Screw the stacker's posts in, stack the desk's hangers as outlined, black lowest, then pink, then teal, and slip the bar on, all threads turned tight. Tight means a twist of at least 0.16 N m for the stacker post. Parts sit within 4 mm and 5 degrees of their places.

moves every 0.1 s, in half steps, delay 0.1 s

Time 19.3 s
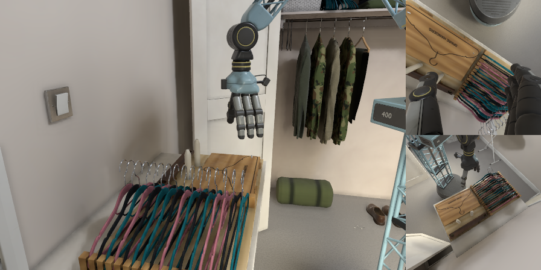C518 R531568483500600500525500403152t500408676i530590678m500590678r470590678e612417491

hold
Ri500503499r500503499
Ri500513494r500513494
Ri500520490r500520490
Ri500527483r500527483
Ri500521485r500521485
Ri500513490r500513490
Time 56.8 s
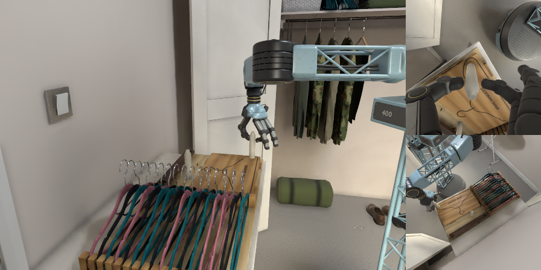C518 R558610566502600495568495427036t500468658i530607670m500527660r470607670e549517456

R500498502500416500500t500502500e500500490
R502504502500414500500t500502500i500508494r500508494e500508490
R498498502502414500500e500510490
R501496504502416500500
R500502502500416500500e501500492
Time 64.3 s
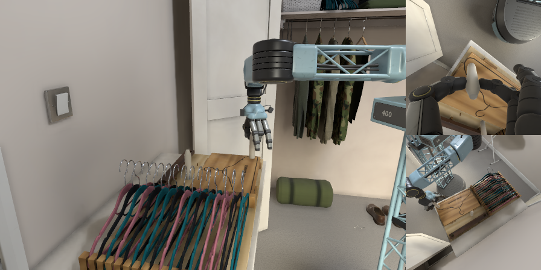C518 R557610566501600495532495405020t500476658i530595676m500519660r470595676e549516457

Rt500504499m500494498
R502500498500498500500t500499500m500499500
R502500498500496500500m500501500
R502500498500490500500t500499500
R502500500500480500500
R502500500500460500500t500498500m500502500e500506500
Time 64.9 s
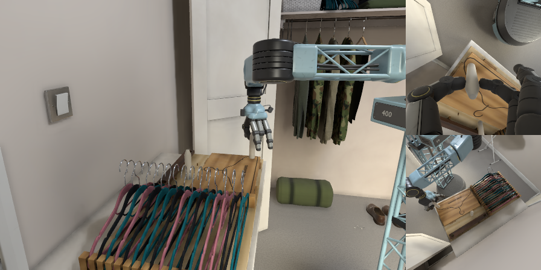C518 R558610566501600495537495407024t500473658i530595676m500521660r470595676e549516456

R502500500500440500500t500494500i500508496m500508500r500508496
R500502500500426500500t500494500i500516491r500516491e500510498
R500500500500418500500i500517490m500505500r500517490
R502500502500416500500t500499500i500516490r500516490e501506494
R500500502500416500500t500502500i500512492r500512492e500510490
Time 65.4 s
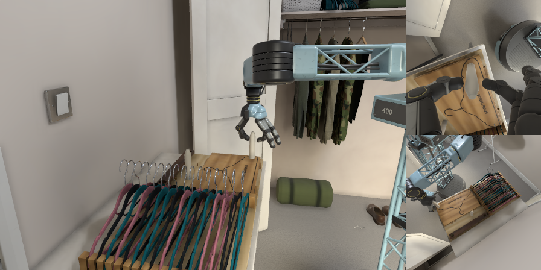C518 R558610566504600496584494445037t500468658i530611667m500528660r470611667e549517456

R500498502500416500500i500510492r500510492
R498498502500414502500i500506495r500506495e500498490
R502502502500414500500i500504496r500504496
R500500502500416500500e500506490
R498498502500418500500
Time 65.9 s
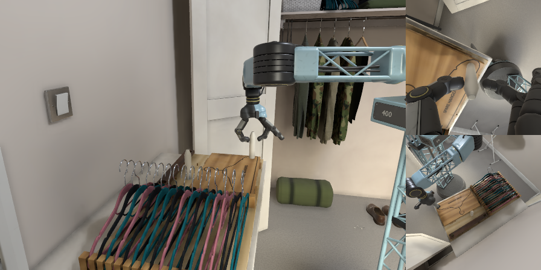C518 R558610567506600499598495521035t500470658i530623658m500528660r470623658e549518454

R500500502502418500500e501506492
R498500500502418500500
R498500500500418500500e501502492
R498500500500420500500
R500500502500420500500e501498492
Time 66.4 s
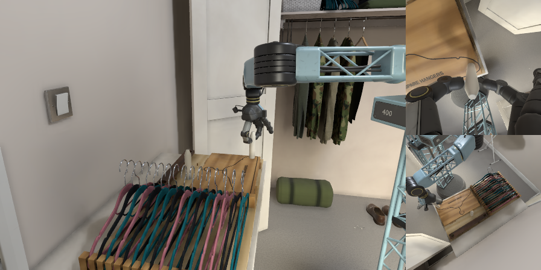C518 R558610568505600503557495582035t500470658i530624657m500528660r470624657e549518452

R498498500500418500500e499500494
R500500500500420500500e501504496
R498500500500422502500e499498496
R500502498500422500500
R496496501500422500500e500496500
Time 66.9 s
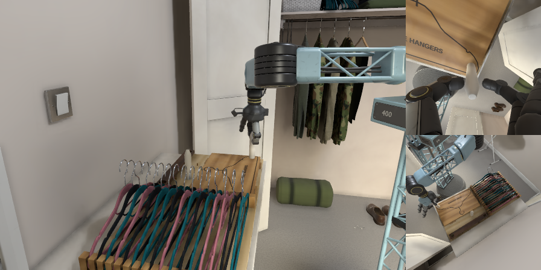C518 R557610568501600505487495599035t500470658i530624657m500528660r470624657e550518450

R500502498500422500500
R500498498500422500500e500502500
R498496498500422500500e498502502
R500502500500420500500
R498502500500418500500e501502506
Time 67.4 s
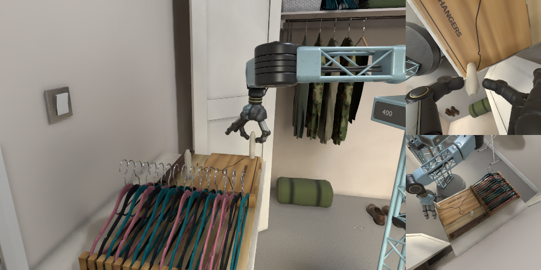C518 R556610567497600504424495565035t500470658i530624657m500528660r470624657e549518451

R502502498500418500500
R499498496500420500500
R500496498500420500500
R502502500500418500500e499520504
R500500498500418500500
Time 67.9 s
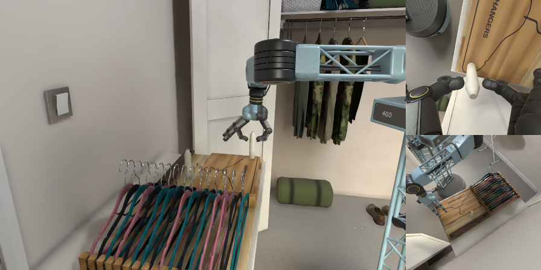C518 R556610567495600501400495496035t500470658i530624657m500528660r470624657e549516453

R500502498500420500500t500501500m500498500e499516508
R502500500500428500500t500505500m500495500
R502500500500440500500t500508500m500491500e499508504
R500498498500464500500t500510500m500495500
Rt500498500m500495500
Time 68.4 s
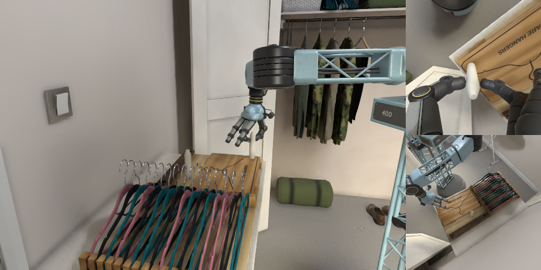C518 R557610566495600498423495437024t500474658i530624657m500522660r470624657e549520454

R498500500500498500500t500499498m500496498
Rt500505496i500497503m500487494r500497503
R500500500t500512494i500494505m500481489r500494505
Rt500513493i500492506m500480488r500492506
R500498500500506500500t500515493i500492506m500479488r500492506
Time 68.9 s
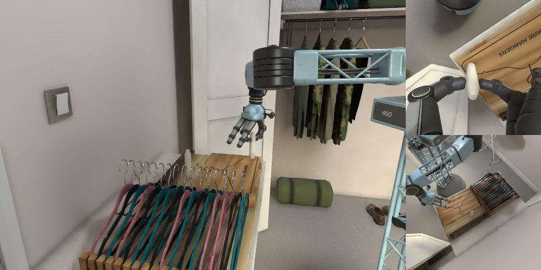C518 R557610566495600498424495435021t500475657i530620660m500519659r470620660e549520454

R500498500500528500500i500492506m500479489r500492506e500498498
R500498500500554500500t500514494i500492505r500492505
R498498502500572500500i500492505r500492505e499496494
R498498502500580500500t500513494i500492505m500480489r500492505
R498498502500582500500t500512494i500493504r500493504e501496492
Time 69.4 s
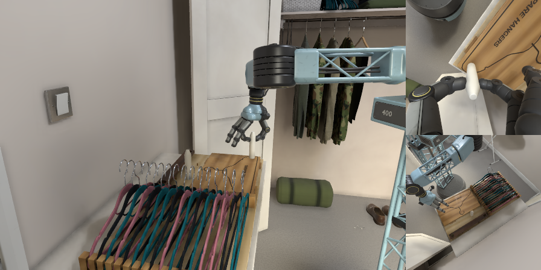C518 R556610567495600500404495471020t500475657i530608669m500519660r470608669e549519453

R500498502500582502500i500493504m500481490r500493504e501498494
R500498502500582502500t500511495i500493504r500493504
R500498502500582500500i500494503m500482491r500494503e501494492
R501498504500580500500i500494503r500494503e501498494
R501500504500580500500e499500496
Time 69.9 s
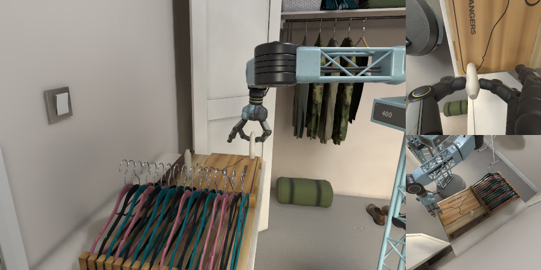C518 R556610567496600504411495544020t500475658i530598675m500519660r470598674e549518451

R501498504498582500500e500498498
R503500504498582500500m500483491
R502500502500580500500t500511495e497500496
R502500502500580500500e500506500
R502500502500580500500
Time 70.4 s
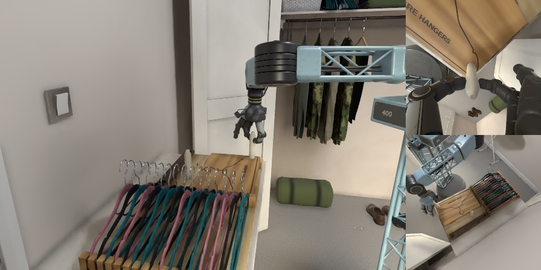C518 R557610567499600506464494593020t500475658i530595676m500519660r470595676e550517450

R504500501500580500500e501498504
R504500501500580500500e500506502
R504500501500582500500
R504500501498582500500e499496506
R504500499498580500500e499500506
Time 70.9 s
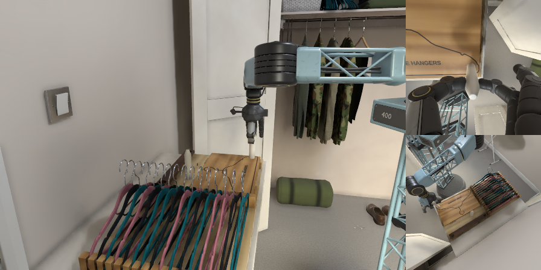C518 R557610568503600505537494593020t500475658i530595676m500519660r470595676e550518450

R504500499500580500500e499502506
R504500499500580500500e499502508
R504500499500582500500e499502508
R504500499498582500500e499498508
R504500499498584500500e498498511
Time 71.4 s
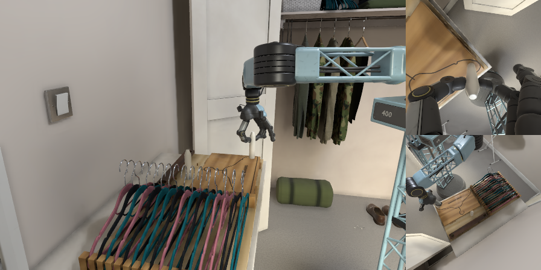C518 R558610567506600501590494543020t500475658i530595676m500519660r470595676e549518452

R504498497500584500500e499500508
R504500497500584500500e500496510
R504500497500584500500e500498510
R502500498498584500500e499500508
R502500498498584500500
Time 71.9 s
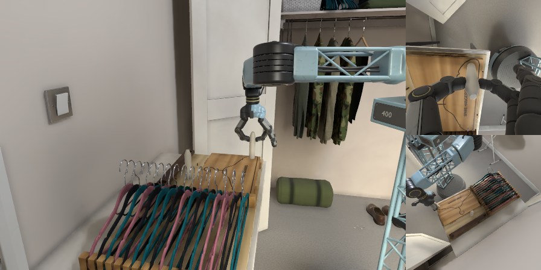C518 R558610567505600497595494468020t500475658i530595676m500518660r470595676e549518455

R502500498500584500500e500496510
R502500498500582500500
R502500498500570500500e500496500
R502500498500558502500
R502498498500544500500e500500502
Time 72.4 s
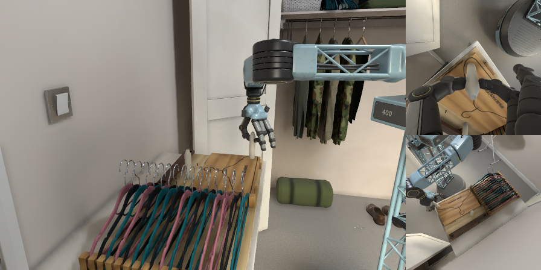C518 R557610566502600495552495415020t500475658i530595676m500518660r470595676e549516456

R502498498498534500500
R502500500498520500500
R502500500500510500500
hold
hold
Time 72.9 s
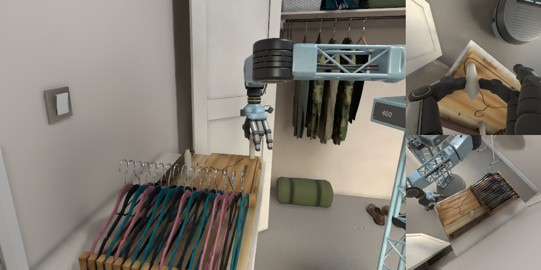C518 R557610566501600495533495406020t500475658i530595676m500518660r470595676e549516457

hold
hold
R500500498
hold
R502502498
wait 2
Rt500507497m500490495
Rt500501499m500498499
Rt500499500m500500501
Rm500501500
Rt500499500
Rm500501500
R500500498t500496500m500504500
Rt500494500i500513493m500509500r500513493
Rt500494500i500520489m500507500r500520489
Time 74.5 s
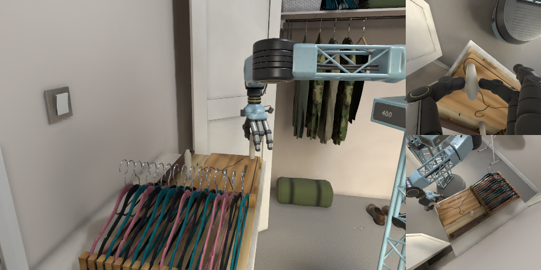C518 R558610566501600495533495406026t500471658i530595676m500521660r470595676e549516457

Rt500497500i500520488r500518490
Rt500501500i500516489r500514490
Rt500503500i500511492r500511491
Ri500507494r500509493
hold
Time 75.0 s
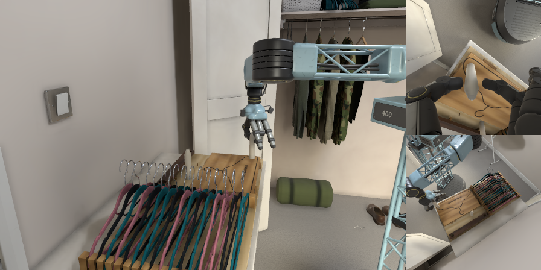C518 R558610566501600495533495406036t500468657i530621660m500528660r470619661e549516457

R500498500500494500500i500502498
R500494500500484500500e500504500
R500490500500470500500t500499501m500501500
R500486500500456500500e499498496
R500482500500440500500m500502500e501494494
